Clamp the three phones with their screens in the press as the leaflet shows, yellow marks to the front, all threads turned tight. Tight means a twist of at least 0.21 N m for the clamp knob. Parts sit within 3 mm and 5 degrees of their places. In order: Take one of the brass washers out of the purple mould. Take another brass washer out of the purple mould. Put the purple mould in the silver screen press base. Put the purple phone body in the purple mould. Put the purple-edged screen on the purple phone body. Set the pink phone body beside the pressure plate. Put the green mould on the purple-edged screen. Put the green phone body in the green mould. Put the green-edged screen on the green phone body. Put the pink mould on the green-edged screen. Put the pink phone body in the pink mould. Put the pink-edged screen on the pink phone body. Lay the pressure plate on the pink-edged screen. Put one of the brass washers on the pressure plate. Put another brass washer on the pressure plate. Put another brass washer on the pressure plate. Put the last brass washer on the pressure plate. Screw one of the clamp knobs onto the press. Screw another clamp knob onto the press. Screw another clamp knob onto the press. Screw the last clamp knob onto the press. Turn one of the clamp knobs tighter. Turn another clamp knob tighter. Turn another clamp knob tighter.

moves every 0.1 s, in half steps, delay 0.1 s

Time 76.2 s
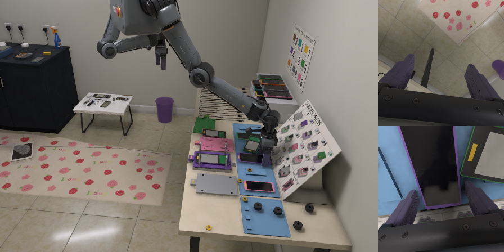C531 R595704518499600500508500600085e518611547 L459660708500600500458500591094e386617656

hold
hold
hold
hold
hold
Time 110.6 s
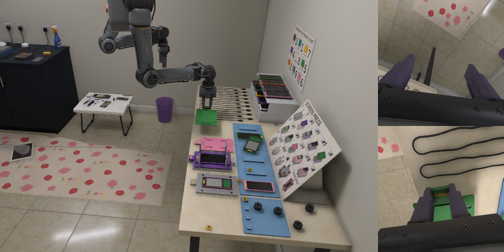C531 R531684611501600500600499499029e451626570 L462660719500600500474500597094e381617680

R475478397499454503500
R476488394498454501500
R476496391497454499500
R475500392497454499500
R476500394498452501500
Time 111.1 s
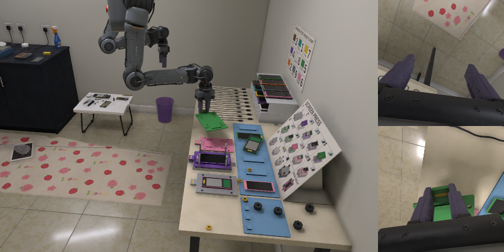C531 R525680582500600500591500542029e435624567 L461660719500600500474500597094e381617680

R477500393498452501500
R477500393497454499500
R477498391497454499500
R475498392498454501500
R477500393498454501500
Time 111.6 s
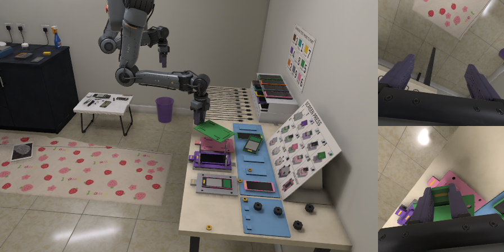C531 R518680552500600500563500577029e431624578 L461660719500600500474500597094e381617680

R477500393497452499500
R476500394497452499500
R475502397498456501500
R478502404498458501500
R484506421499466498500
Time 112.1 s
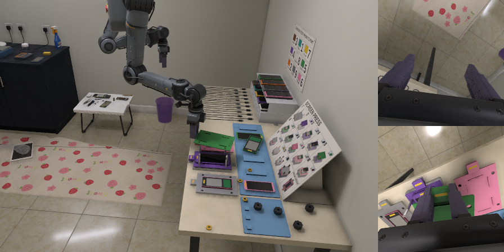C531 R511681527499600500528500596029e439625581 L461660720500600500474500597094e381617680

R487508442499474498500
R492506470
hold
hold
hold
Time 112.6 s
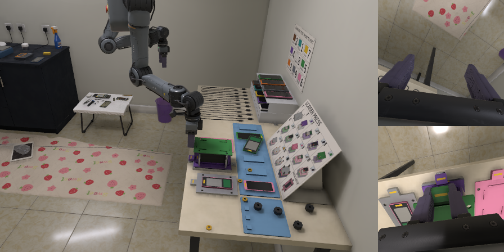C531 R508682513500600500509500600029e445626578 L461660719500600500474500597094e381617680

hold
R502500499499498498500
hold
hold
hold
R502502499
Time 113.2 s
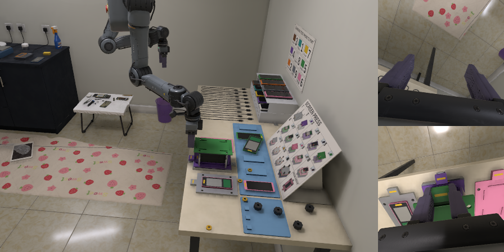C531 R508682513500600499508501600029e445626578 L461660719500600500474500597094e381617680

R503506501502500499500
R503508501
R500510500
R499512498
R500510500
